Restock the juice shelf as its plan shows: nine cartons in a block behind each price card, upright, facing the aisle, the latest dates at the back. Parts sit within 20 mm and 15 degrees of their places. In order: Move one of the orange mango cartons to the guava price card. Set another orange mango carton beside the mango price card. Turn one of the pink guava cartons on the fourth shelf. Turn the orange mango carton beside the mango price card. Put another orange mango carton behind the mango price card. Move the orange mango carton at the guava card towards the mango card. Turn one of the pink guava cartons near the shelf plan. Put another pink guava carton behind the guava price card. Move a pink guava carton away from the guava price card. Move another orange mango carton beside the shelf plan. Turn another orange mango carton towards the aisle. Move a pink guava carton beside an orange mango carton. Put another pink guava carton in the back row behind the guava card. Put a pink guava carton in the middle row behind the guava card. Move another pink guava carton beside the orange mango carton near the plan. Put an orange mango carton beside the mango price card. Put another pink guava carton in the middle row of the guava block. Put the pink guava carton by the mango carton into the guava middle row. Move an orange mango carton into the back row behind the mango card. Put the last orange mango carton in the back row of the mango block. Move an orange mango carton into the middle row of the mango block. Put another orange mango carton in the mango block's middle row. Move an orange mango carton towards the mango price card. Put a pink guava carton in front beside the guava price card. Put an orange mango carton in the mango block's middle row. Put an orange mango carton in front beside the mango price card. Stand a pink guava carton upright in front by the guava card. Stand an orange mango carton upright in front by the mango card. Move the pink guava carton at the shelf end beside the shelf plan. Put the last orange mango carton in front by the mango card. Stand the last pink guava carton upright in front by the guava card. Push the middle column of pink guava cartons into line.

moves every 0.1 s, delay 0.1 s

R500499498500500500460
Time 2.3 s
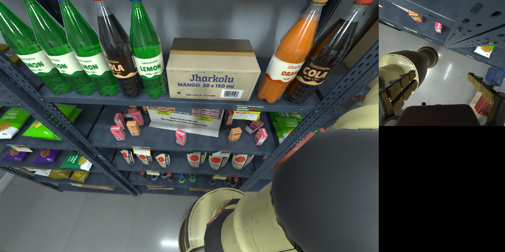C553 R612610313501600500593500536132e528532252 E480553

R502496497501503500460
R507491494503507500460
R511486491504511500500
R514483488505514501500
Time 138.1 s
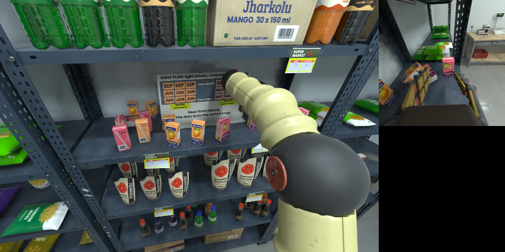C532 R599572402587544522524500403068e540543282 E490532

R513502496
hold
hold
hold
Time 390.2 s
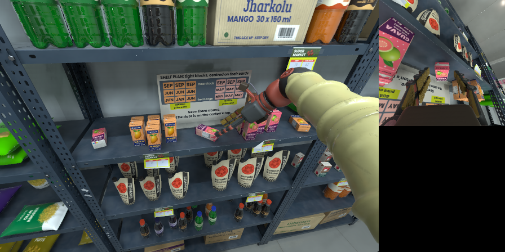C532 R530584374447576538447505416069e541537247 E490532

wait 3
R500499499
R499499499
hold
hold
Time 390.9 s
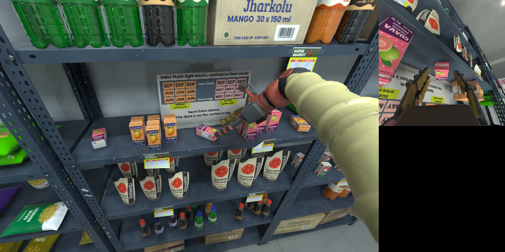C532 R530584374447576538447505415069e541537247 E490532

hold
R499502501499503503500
R496507503499505505500
R493511504499504505500
R490512505499503503500
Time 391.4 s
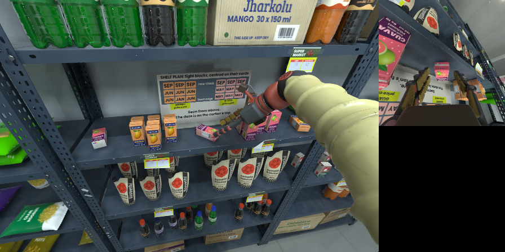C532 R529586375446574540444503417069e541537247 E490532

R490511506
R492509504
R497505501501500501500
R500500500
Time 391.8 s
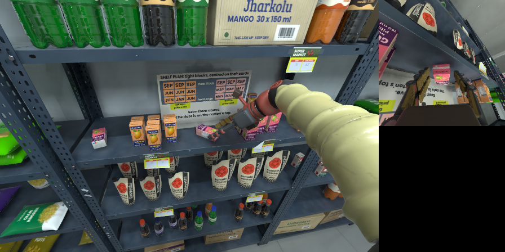C532 R525591378445573540441500419069e541538248 E490532

hold
R500498499500500500460
R500499499500500500460
R501498499500500500460
R501498498
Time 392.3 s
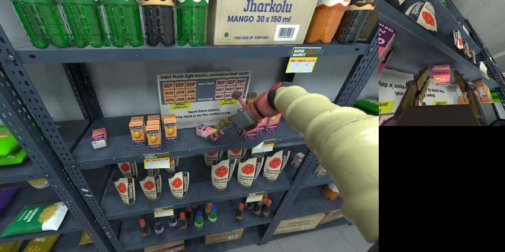C532 R525592378444572541441500419069e541538248 E490532

hold
R500499499500500500460
R500499499500500500460
R501498499500500500460
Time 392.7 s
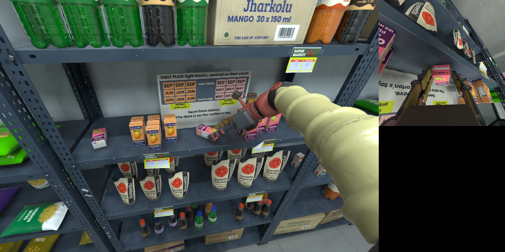C532 R525591378444572541441500419050e541538248 E490532

R501498499500500500490
R501498499500500500490
R500497499500500500490
R501490499
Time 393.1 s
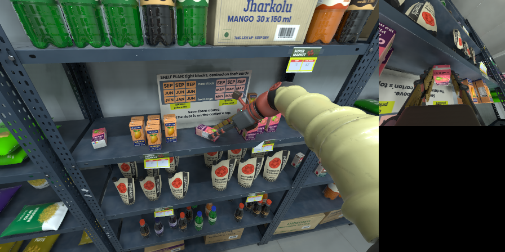C532 R525591378444573540441500419045e541538248 E490532

R502483499501499499500
R503482498503498498500
R504484498504497497500
hold
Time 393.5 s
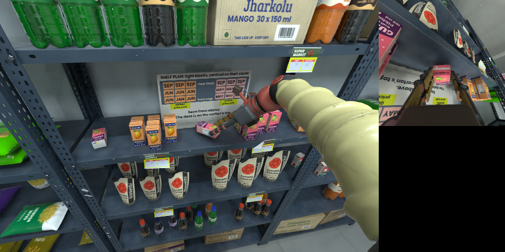C532 R525587378445573541443502418045e541537247 E490532

R502496499
hold
R501498499
hold
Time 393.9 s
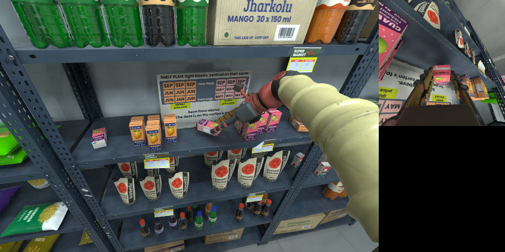C532 R526585378446573541444505417045e541537247 E490532

hold
R503495499503497497500
R506493500505494494500
R510489499507491492500
R513487498508489490500
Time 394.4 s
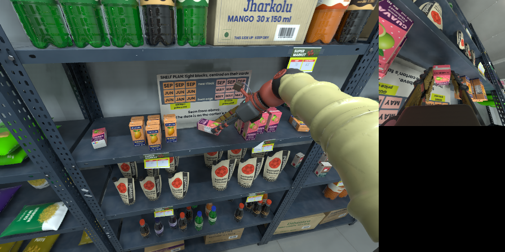C532 R527583378447574541448511415045e541537247 E490532

R514485497509489489500
R513485498509489489500
R513484497509488489500
R513485498509488489500
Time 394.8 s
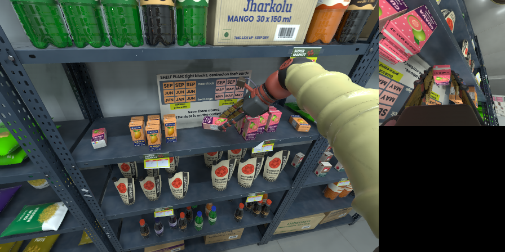C532 R533578378453577543466529410045e541537247 E490532

R513485498510488489500
R513485498509488489500
R514484497509489489500
R514485498509489489500
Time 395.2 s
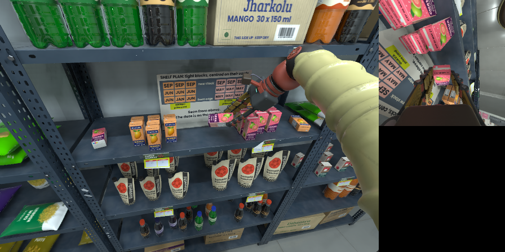C532 R538572377458579545490545411045e541537247 E490532

R513484498509488489500
R513484498509488488500
R514484499509488488500
R513484499509488489500
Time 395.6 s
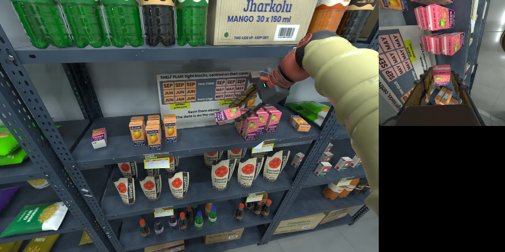C532 R544566377463580548514556418045e541537246 E490532

R513484498508489489500
R513484498508489489500
R513483498508488489500
R513484499509488488500
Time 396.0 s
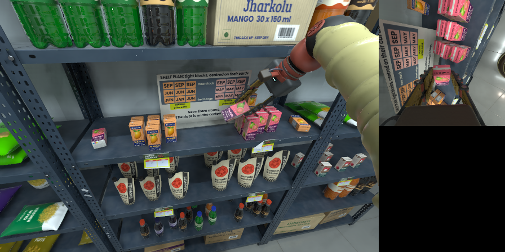C532 R550559377468579552538561431045e541536246 E490532

R513484499509488488500
R513484499508488488500
R514485499508489488500
R514486499508489488500
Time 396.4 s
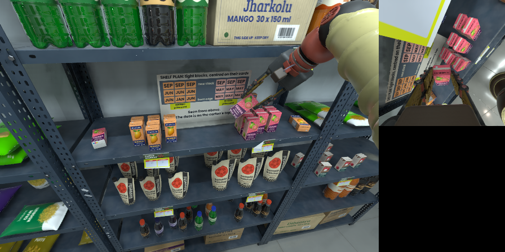C532 R555553377472578556561559448045e541536246 E490532

R514488499508488488500
R514490499507488488500
R515493500507489488500
R516496500507489487500
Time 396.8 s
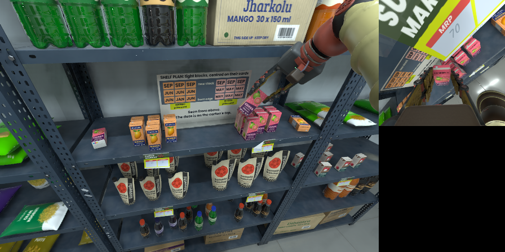C532 R561548377476576560579551467045e541536247 E490532

R516497499507489487500
R516498499507489487500
R517500499506489487500
R518502499506489487500
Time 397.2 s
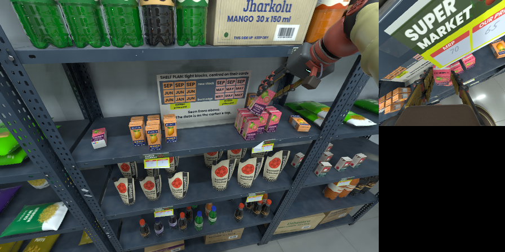C532 R568548377480574564592537487045e541536246 E490532

R518504499506489487500
R518507498505490487500
R514513497504492489500
R510520497504493490500
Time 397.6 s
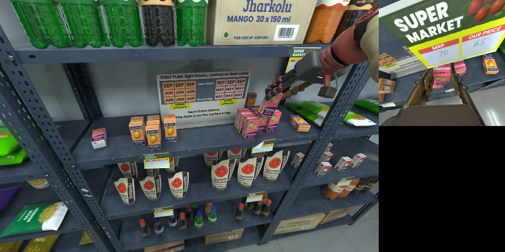C532 R576551377483572567598518505045e540537245 E490532

R505529497504494491500
R501535497504495493500
R499534497503497495500
R499526497501498496500
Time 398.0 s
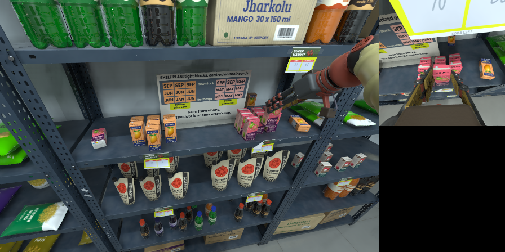C532 R579563377486570570599504515045e537538241 E490532

R499513498
hold
hold
R500498498501500500500
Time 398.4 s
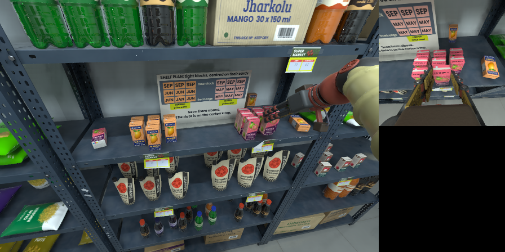C532 R579571377487570570599501517045e536539239 E490532

hold
hold
hold
R500498499
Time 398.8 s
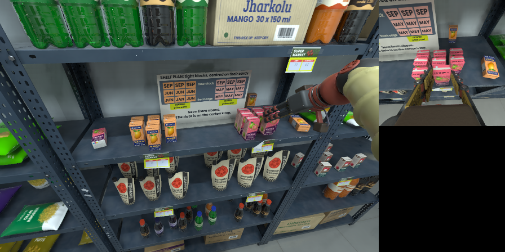C532 R579571377487569571599500517045e536539238 E490532

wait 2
R499507500501500499500
R498516502501500497500
R495517504
R494511505500500499510
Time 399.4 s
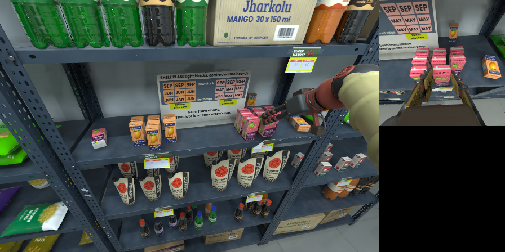C532 R578575378489569571598498517045e536539237 E490532

R497505503500500500505
hold
hold
hold
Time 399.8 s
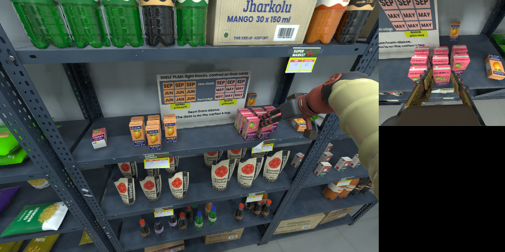C532 R577578379489569572599497517045e536540238 E490532

R500500499
hold
hold
hold
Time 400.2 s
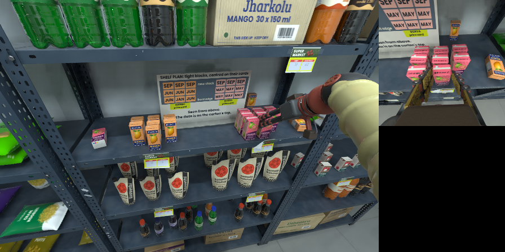C532 R577578379489569571598498517050e536540238 E490532

R500494495
R501490490
R503486487
R504484487499500500518
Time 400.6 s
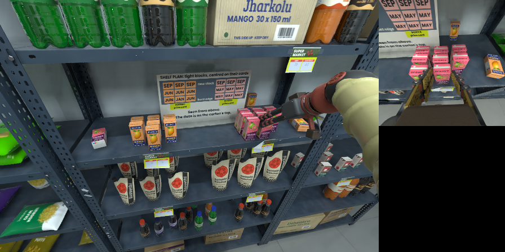C532 R577576377489569571598498517050e535540236 E490532

R510484493497501500500
R518487500495503500500
R527491504494504499500
R532493504494505499500
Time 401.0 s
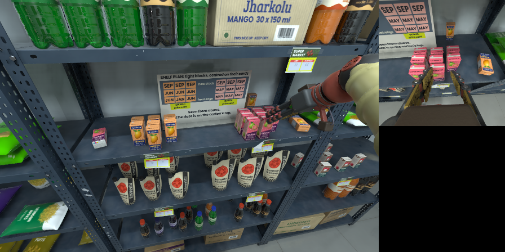C532 R583570375491573568599498514050e536539239 E490532

R535498501496505500500
R536504500498505500500
R537511506498506500500
R538515515498507500500
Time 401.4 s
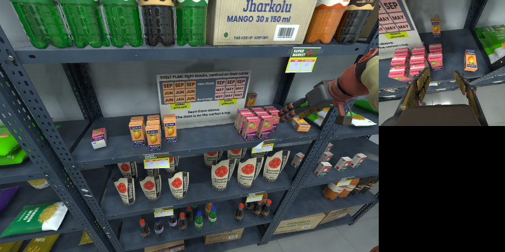C532 R598571376496577564600499507068e541538247 E490532

R539519520497507499500
R538520520498507499500
R532516515499506499500
R523510508499505499500
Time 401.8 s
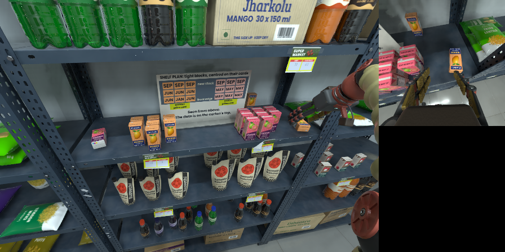C532 R614580385502580561600499498068e550539258 E490532

R511503502
R503499499
hold
R499498499
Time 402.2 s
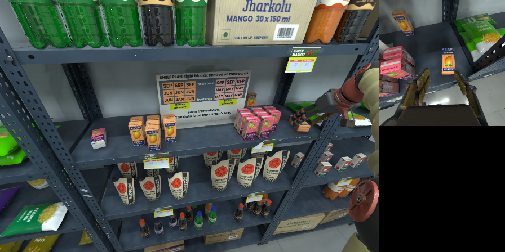C532 R619582386505580560600498494068e553540262 E490532

hold
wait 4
R498498499
R498497499
R498497498
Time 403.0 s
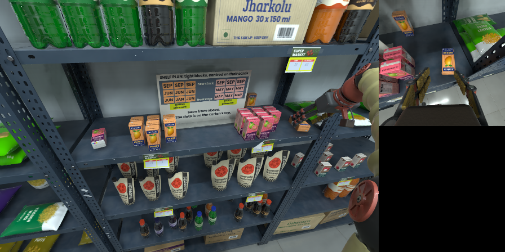C532 R619582387505580560600498494068e553540262 E490532

hold
hold
hold
R508504503500501500500
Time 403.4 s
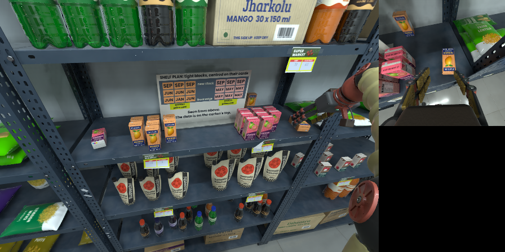C532 R619582387505580560600498494068e553540262 E490532

R516511507499502500500
R515516511
R509516512500501501500
R504513510
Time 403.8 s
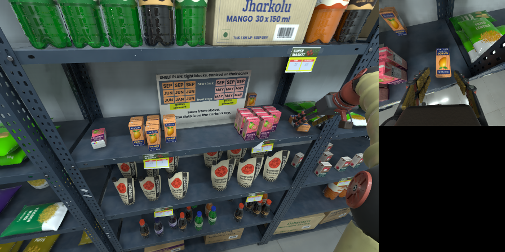C532 R624588391505581559600499493068e556541267 E490532

R501509507
R499504503
hold
R499498498
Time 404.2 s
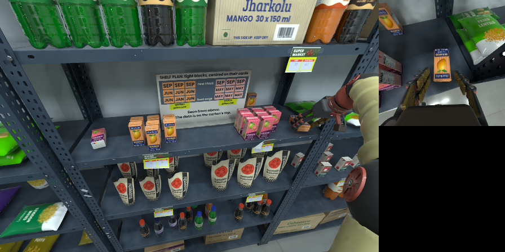C532 R625592394505581559600499492068e558542269 E490532

R499498498500500499460
R499499499500500500460
R499499499500500500460
hold
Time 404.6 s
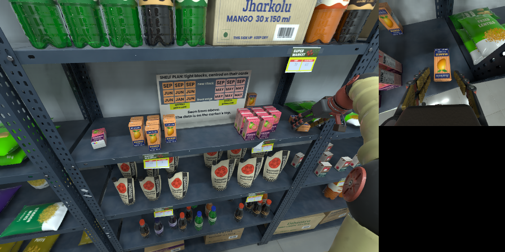C532 R625592394505581559600499492068e558542269 E490532

hold
R499497498500500500460
R499498498500500500460
R499498499500500500460
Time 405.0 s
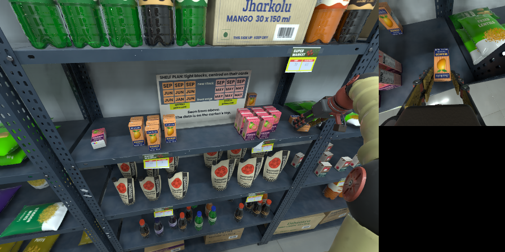C532 R625592394506581559600499492046e558542269 E490532

R499498499500500500490
R499498499500500500490
R499497499500500500490
R498490499
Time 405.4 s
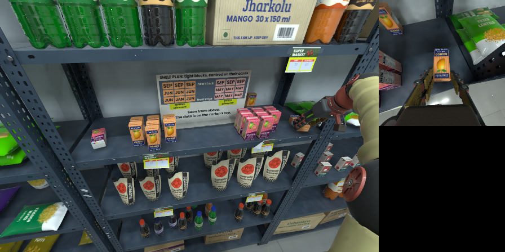C532 R625592394506581559600499492045e558542270 E490532

R497482498501499499500
R494477496501497497500
R492479495502496496500
R494486497
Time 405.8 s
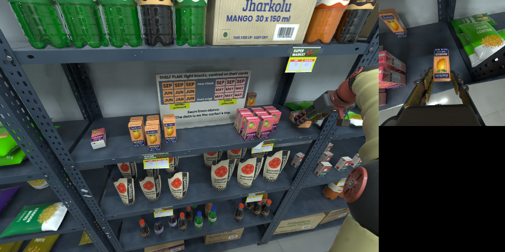C532 R624585393506580559600496495045e557542269 E490532

R497494499
R499499500500500500500
R500499499
hold
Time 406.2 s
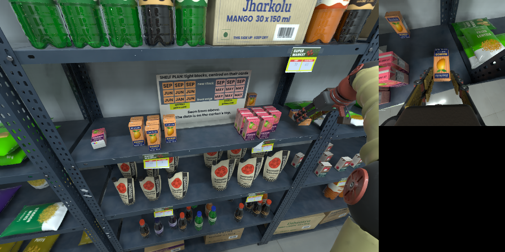C532 R623584393506580560600495496045e557541268 E490532

hold
R491490497501497496500
R483482496502493492500
R476473493503491489500
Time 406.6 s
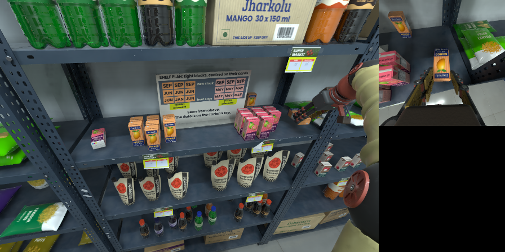C532 R621581393507579561600491499045e555541267 E490532

R473468491504489487500
R470468491504487486500
R469471491503487486500
R468473491503487487500
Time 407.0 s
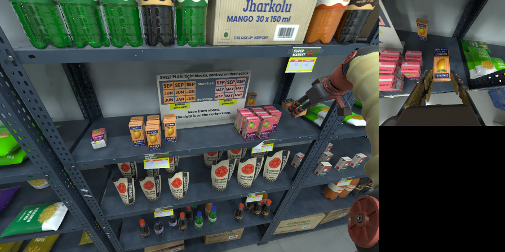C532 R609569390512574566594471515045e548539258 E490532

R466476491503487487500
R463480490502487487500
R460484489502487487500
R459487489502486487500
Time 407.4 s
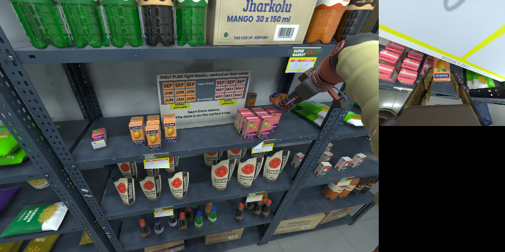C532 R594560386513569571582452531045e541538247 E490532

R459489489502486487500
R459490489501486487500
R458491489501486487500
R458492489502486487500
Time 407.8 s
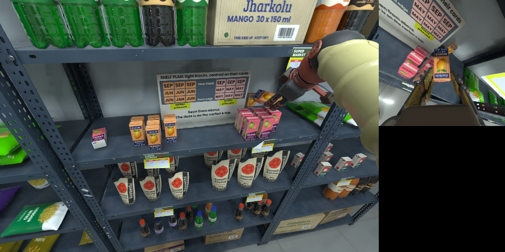C532 R576556382512565575562436545045e537539235 E490532

R458492489501486488500
R459492489501486488500
R459493489501486487500
R459494489502485487500
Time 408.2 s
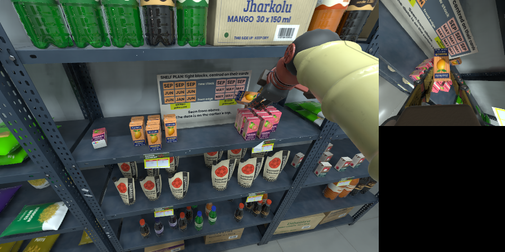C532 R557553378510561578537425554045e538540225 E490532

R458493489502485488500
R459493489501486488500
R459494489501486488500
R458494490501485488500
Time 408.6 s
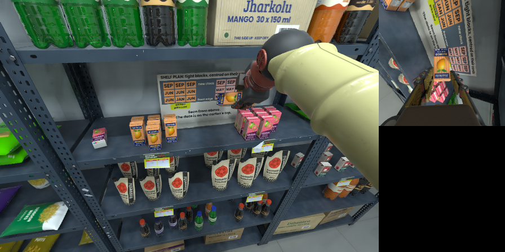C532 R539551374505558581509419558045e543542219 E490532

R458494489502485488500
R459494489502486487500
R459494489502486487500
R458494489501485488500
